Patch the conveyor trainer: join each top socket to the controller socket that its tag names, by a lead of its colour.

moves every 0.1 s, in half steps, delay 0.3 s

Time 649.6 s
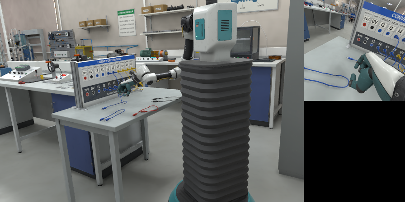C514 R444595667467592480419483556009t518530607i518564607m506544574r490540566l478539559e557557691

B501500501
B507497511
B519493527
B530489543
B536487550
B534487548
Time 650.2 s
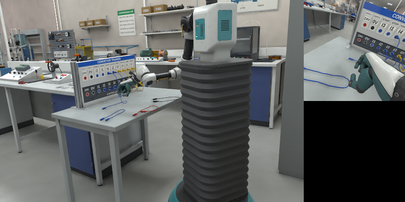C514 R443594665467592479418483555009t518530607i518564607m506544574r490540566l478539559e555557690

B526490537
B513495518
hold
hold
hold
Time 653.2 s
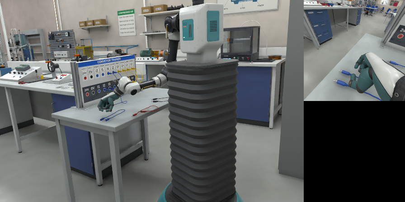C514 R421610624480587456409500541009t518530607i518564607m506544574r490540566l478539559e527563669

R491534485
R495524491
R499518494
Rt499501500
R501504496
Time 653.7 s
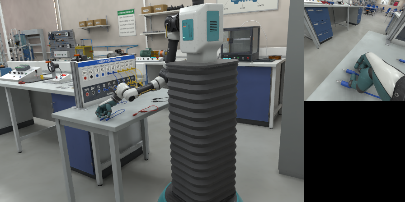C514 R417618620480587456409500541009t518530607i518564607m506544574r490540566l478539559e524564661

hold
Ri500500501
hold
Rt499504501i500496501
hold
Rt500504500i501495500
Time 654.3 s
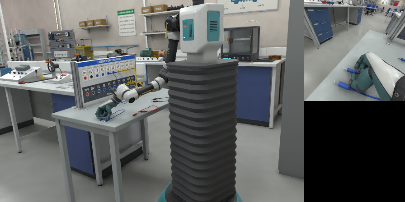C514 R417620619480587456409500541008t518531606i518564607m506544574r490540566l478539559e523564660

Ri501495500
Ri501495500
Rt500499499i500499499
Rt500504497i501495497m500500498r500500498l501500499
Rt500509495i501492495m500500497r500500497l501500497
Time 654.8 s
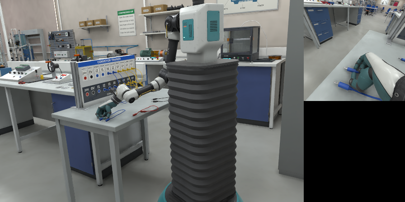C514 R417620619480587456409500541002t518534606i519559608m506544574r490540566l478539559e523564660

Rt500511495i501491495m500500497
R503502500i502490495m500500497r500500497
Rt501511495m500500497r500500497l500500498
Ri502489495m500500497l500500498
Rm500500497r500500497l500501498
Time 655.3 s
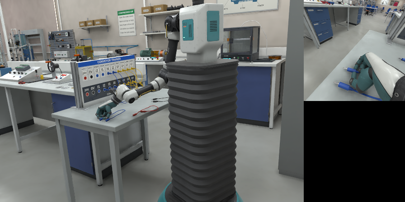C514 R417620619480587456409500541000t518535605i519557606m506544571r490540564l479539557e523564660

hold
Rt501510495m500500497r500501497l500501498
hold
Rm500500497l500501498
Rm500501498r499501498l500501498
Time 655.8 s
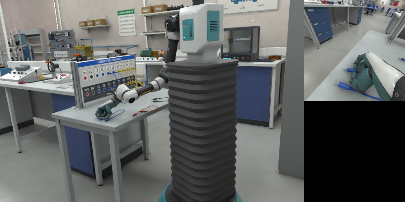C514 R417620619480587456409500541000t518536605i522557608m506544567r490540560l479540554e523564660

R503496500
R503488500
R500476500i499489493r500502499
R498464499t501507497i498492495
R500448503500504503500t501503499i499495497m500500499
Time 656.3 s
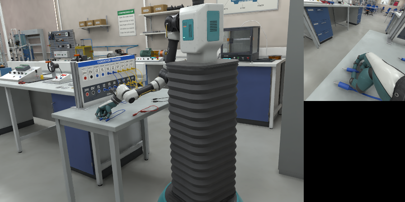C514 R417620619480587456409500541000t518535605i522557608m506545563r490541556l478542551e523564660

R502434510498510506500i501496498
R501418527499516507500
R503408544501522506500t501505498
R505414561503530503500
R508430570504536498500t501506497i501495497
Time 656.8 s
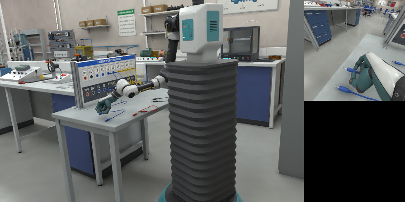C514 R417610621476587456411498545001t519535606i519557607m506545562r490543556l478542551e524564663

R508456576505540494500t501507497i501493496
R507472575506540492500t501508496
R503488572506540489500t501509496i502491495
R503492569505540491500t501510495i502490494
R502492568505540491500t501511495
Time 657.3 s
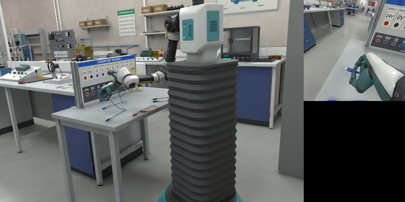C514 R418594637466588466426497567001t519535606i519557607m506545562r490543556l478542551e524561673

R501494565506540492500t501510496i501490495
R498494566507542495500t501506498i501494497
R500496564507542495500t501507497i501492496
R500494564505542497500t501505498i501495497
R498494563505540497500
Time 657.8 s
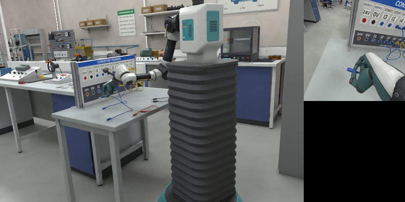C514 R418592654464591481451499587000t518535606i519557608m506545562r490543556l478542551e519558679

R498494563505542497500
R499494561507540498500
R500492564507542498500
R500494564507540498500
R498492566507542501500t500505498
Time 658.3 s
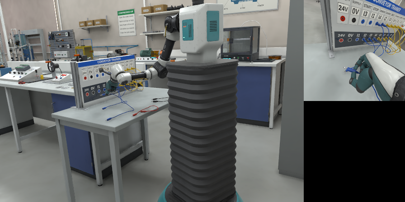C514 R417592670462593497483496598001t519535606i519557608m506545562r490543556l478542551e513555681

R498494566507540501500
R497496567507542501500
R494498567506542499500
R490502569502542501500
R488510570497540503500
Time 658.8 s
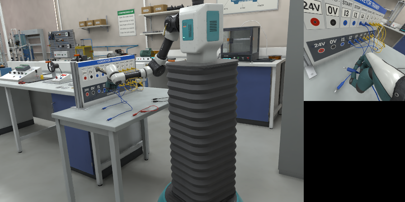C514 R417591687465592514516491598001t518535606i519557608m506545562r490543556l478542551e506552683

R485522570493538505500
R482532567489534507500t501506498i501494497
R481528565488528508500t501507497i502493496
R483518556491520508500t501509496i502492495
R491506537495512506500t501510495i502490494
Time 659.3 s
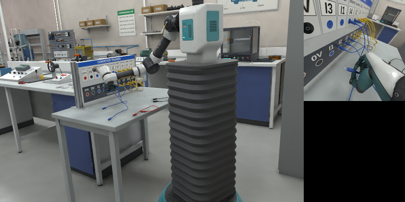C514 R414595704470592524547493588001t518535606i519557608m506545562r490543556l478542551e497547683

Rt501508496i501491495
Rt501507497i501492496
Rt501505498i501494497
hold
R496496502503500503500i500494497
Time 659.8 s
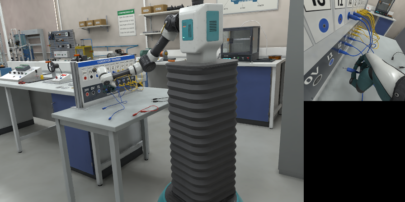C514 R411598714468592523558500581000t518535606i519557608m506545562r490543556l478542551e491543683

R487494510507504508500
R478492518507504508500
R472492521
R472494521
R476496517500500503500
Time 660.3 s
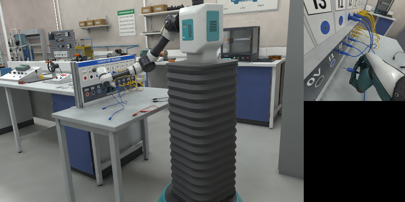C514 R409598715466591525559500580001t519535606i518557608m506545562r490543556l478542551e491543682

R486496512
hold
hold
hold
hold
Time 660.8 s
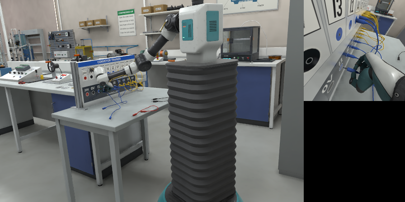C514 R403598719464590526560500580001t519535606i518557608m506545562r490543556l478542551e485541678

hold
R503494500
hold
R504494498
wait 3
R498496499
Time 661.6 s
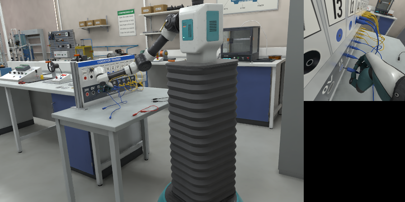C514 R403598719464590526560500580001t519535606i518557608m506545562r490543556l478542551e485541678

R494496501
R492496501
R492496504
hold
hold
hold
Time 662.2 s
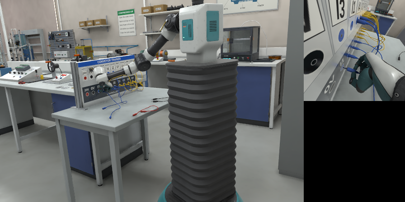C514 R402598720464590526560500580001t519535606i518557608m506545562r490543556l478542551e483540676

hold
R502496501
hold
R500498503
R499498504
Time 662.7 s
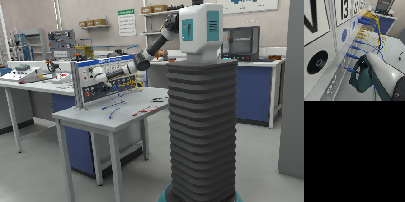C514 R401598720464590526560500580001t519535606i518557608m506545562r490543556l478542551e482539675

R496496505
R493494505t501506497i502493496
R492494507t501508496i502492495
R493496505t502509496i502491495
R497496503t501510496i501490494
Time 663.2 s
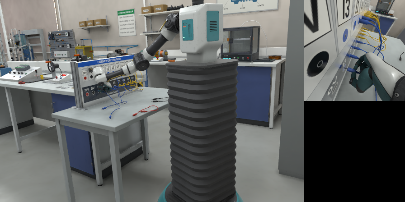C514 R401598721464590526560500580001t518535606i518557608m506545562r490543556l478542551e481539674

Rt502511495i501488493
Ri502488493
hold
Rt503511495
hold
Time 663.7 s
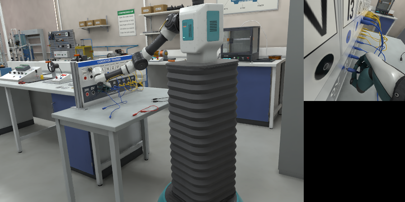C514 R400598722464590526560500580000t517536606i520556607m506545562r490543556l478542551e479538673

hold
hold
Rt502506498i501494497
R503496500t499500500i500499500
R504496498t500498500i500502500
R505496497t501497500i500503500
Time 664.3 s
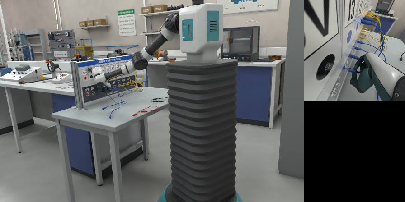C514 R399598722464590526560500580000t516536606i519556608m506545562r490543556l478542551e479537673

R508498493t501497500
R512498489500498500500
R515498484t500501500i499502500m500499502r500499502l500499501
R514496483500496500500t500501500m500499505r500498504l501498502
R510496488
Ri500501500m500500506r500499504l501498503
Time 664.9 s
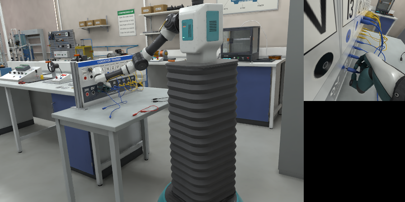C514 R400598721464590526560500580005t516532606i518559608m506545562r490543556l478542551e480538674

Rt501500501m500500506r500499504l500499505
R503496500m500500505r500499504
R503496500m500500502r500500504l500500502
Rm500500502r500500502l501500502
Rt500505500i500495500m500500502r500500502l501500502
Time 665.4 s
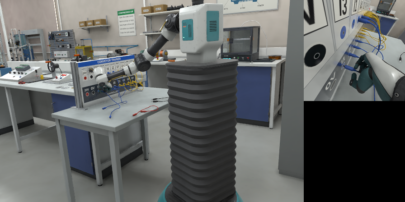C514 R401598719464590526558500581005t516533606i518562608m507543570r490541561l479539555e483540676

R504496501
R505498504i500495500r500500501
Ri501495500
Rt501499500i501495500
Rt501499498i501497498
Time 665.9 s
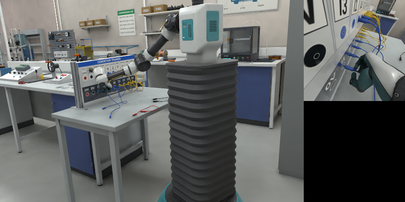C514 R402599719464590526558500581000t517536607i518559608m507543574r490540565l479539559e483540676

R501494498t501506495i501493494m500500498r500500498l500501498
R497494500t501513491i502488491m500500497r500500497l500500497
R494494501t502516491i503485490m500500497
R492492501i503485491m500500497r500500497l501500497
R486490502t502514493i502486492m500500497r500500497
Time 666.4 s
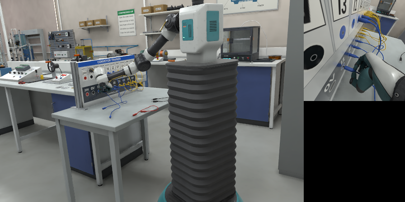C514 R402599720464590526558500581000t518536605i519554607m507543573r490540566l479539559e483540676

R483490505m500500497l501501498
R481492505m500500497r500500497l500501498
R479492506
R482490503t502514492i503485491m500500497r500501497l500500498
hold
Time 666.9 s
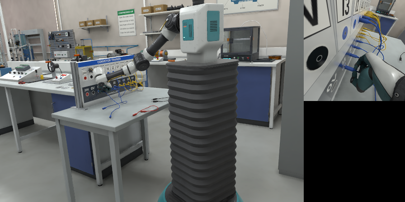C514 R401599720464590526559500581000t517539604i519554606m507544568r490540561l479539555e481539673

R483488505m500500497l500501498
Rm500501498r499501499
hold
hold
R489490501r500501499l500501500
R494490498
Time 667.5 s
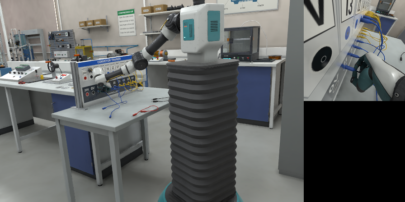C514 R400599720464590526559500581000t517539604i519554607m507544563r490541557l478541551e478538671

R501492496
R503492493
R506492492
hold
hold
hold
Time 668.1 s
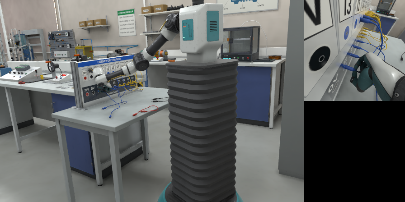C514 R400599720464589526559500581000t517539604i519554607m507545563r490542556l478542551e481539674

Rt502512493i503486491
R501494496t500504498i501495496m500500502r500498502l500500502
Rt500495502i500506500m500499509r500498507l501497505
R504492495t500491503i499510500m500499507r500498509l501496506
R505488497t500490504i499509500l501498506
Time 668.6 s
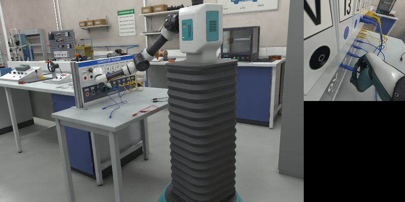C514 R400599720464590526558500581000t518539605i519554607m507545563r490542556l478542551e482540675

R507484498t500494500i499506500m499500504r500501503
R508476496i499502500r500500501
R512472492503500500500i500499500m500500503r500500501l500500501
R523466475507502498500t499501500
R534464455510504498500
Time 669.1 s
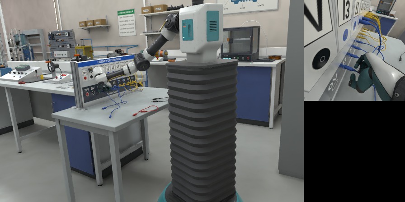C514 R401597719464590526558500581009t518530607i518565608m506543572r490540565l479539559e482540675

R548462431509504495500
R557468417507504495500
R557486407494500495500
R547504410483496496500
R525512430470490499500
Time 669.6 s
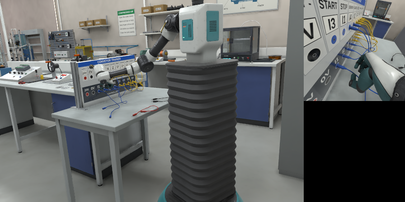C514 R408590710466589531560495580008t517531607i518563608m507543574r490540566l479539559e488543679

R506510448464486500500
R497506449460484499500
R498504439460484499500
R499504428461484497500
R499502425461484497500
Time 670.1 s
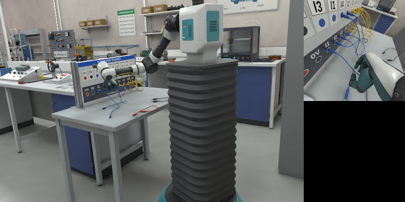C514 R415591693466593513554509583007t517531607i518563608m507543574r490540566l479539559e495546683

R498504426460484499500
R497506428459486500500
R494508431459488500500
R492508437460492501500
R493506448468496502500
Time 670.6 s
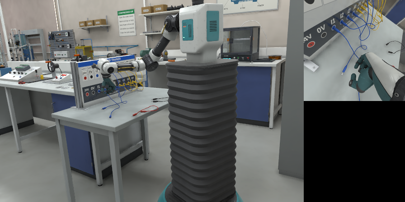C514 R414593675468592478544535583007t517531607i518563608m507543574r490540566l479539559e495543688

R496504461476498501500
R498500478486500502500
R498498490
hold
R501498498
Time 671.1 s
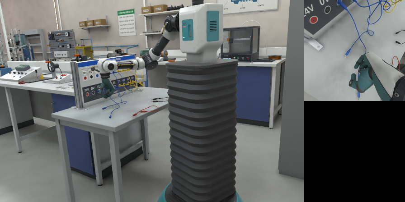C514 R413595661469583453540556573007t517531607i518563608m507543574r490540566l479539559e495541691

hold
hold
hold
R501498498
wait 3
B501504495
B505514481
B510527462
R505494491 B515536449
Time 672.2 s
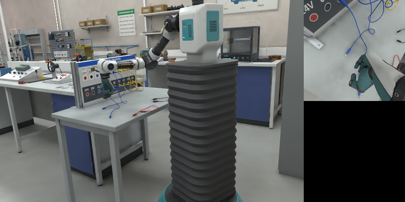C514 R412595661469582452540557572007t517531607i518563608m507543574r490540566l479539559e495541690

B515538448
B512532457
B507519475
hold
hold
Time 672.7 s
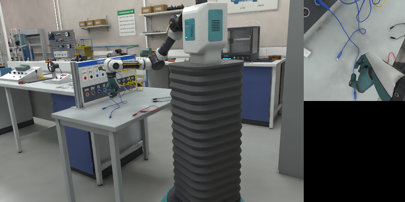C514 R423594665463582457549557566007t517531607i518563608m507543574r490540566l479539559e509541685

hold
hold
hold
hold
hold
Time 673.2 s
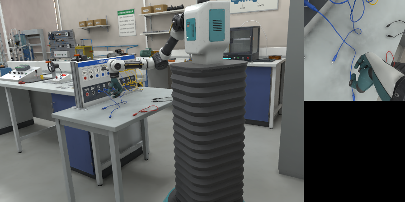C514 R426596668461582458552557564007t517531607i518563608m507543574r490540566l479539559e513540682

hold
hold
hold
hold
R502496494499492502500
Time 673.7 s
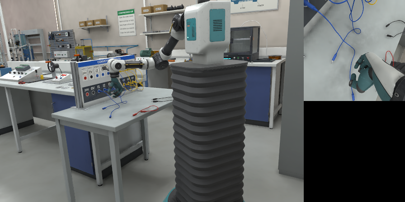C514 R427595667461582459552557564007t517531607i518563608m507543574r490540566l479539559e513541682

R502498491500482503500
R502500488499472504500
R500500487499466507500
R500500484498460509500
R498500483500458510500
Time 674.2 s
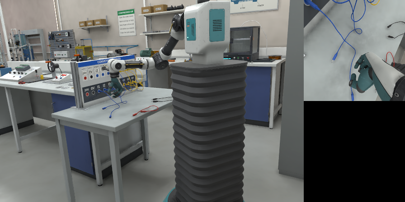C514 R427595667462582456548558566007t517531607i518563608m507543574r490540566l479539559e513540683

R499500482500458510500
R499500482500458510500
R499500482500458510500
R499500482500458510500
R499502482501458511500
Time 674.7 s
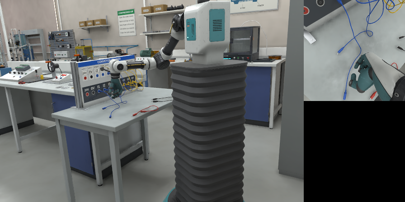C514 R427596663473579445521560577007t517531607i518563608m507543574r490540566l479539559e515540684

R498502480500458513500
R499502479502460514500
R499502479502460514500
R501502480502460514500
R501502480502458514500
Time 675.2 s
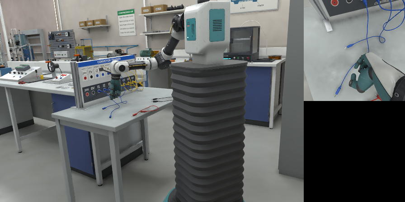C514 R427597659487577438488561579007t517531607i518563608m507543574r490540566l479539559e517540685

R499502479503460515500
R499500479503460518500
R500502477503460518500
R502502478503460518500
R502504478503462518500
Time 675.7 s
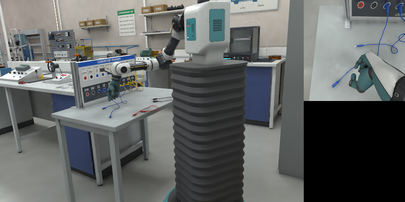C514 R427598654499577437456556570007t517531607i518563608m507543574r490540566l479539559e519541685

R502502478503462518500
R500502477505462519500
R500502477506462521500
R502504478506464521500
R503504477505464522500
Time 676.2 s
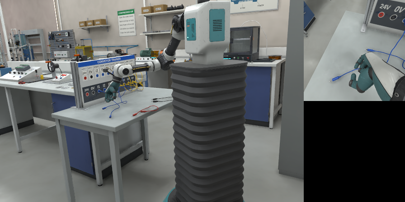C514 R427599649507580440428546552007t517531607i518563608m507543574r490540566l479539559e522542685

R503504477505464522500
R503502474507464523500
R502502476506464525500
R501502473504466527500
R500512472504468527500
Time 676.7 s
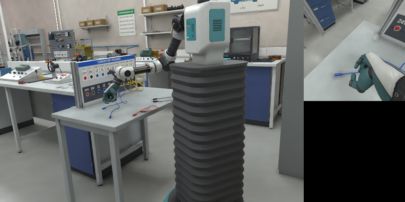C514 R428601645511584447409530529007t517531607i518563608m507543574r490540566l479539559e524544684

R502522468501470527500
R503530471500474523500
R504532475498482519500
R503522484498490512500
R502510491
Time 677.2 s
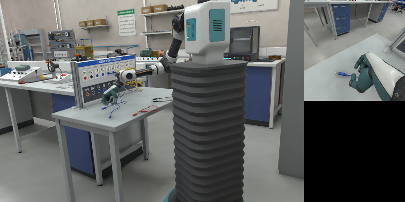C514 R428604639506588453400509503007t517531607i518563608m507543574r490540566l479539559e527547682

hold
hold
R502508488500500500500
R502520478
R504532470
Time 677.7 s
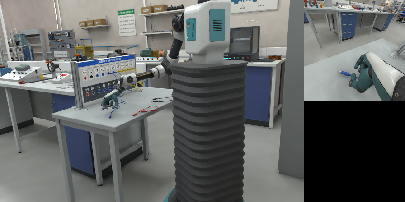C514 R428608636503588452400500494007t517531607i518563608m507543574r490540566l479539559e528550678

R503538471
R503538477
R501534483
R502524488
R502518491
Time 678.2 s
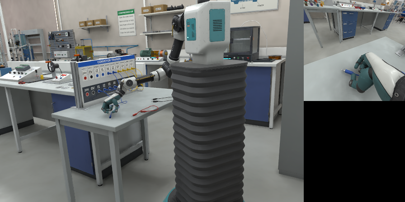C514 R428615631503588452400500494007t517531607i518563608m507543574r490540566l479539559e529554672

R501508496
Rt500499500
hold
hold
Rt500504501i500496501
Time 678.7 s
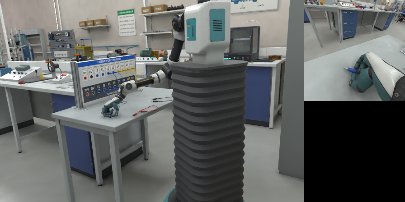C514 R428620629503588452400500494007t517531606i518563608m507543574r490540566l479539559e528556667

hold
Ri501495500
Rt500503500i501495500
Ri500495500
Rt499499499i500498499
Rt500504497i501495497m500500498r500500498l500501498
Rt501509494i502491494m500500497r500500497l501500497
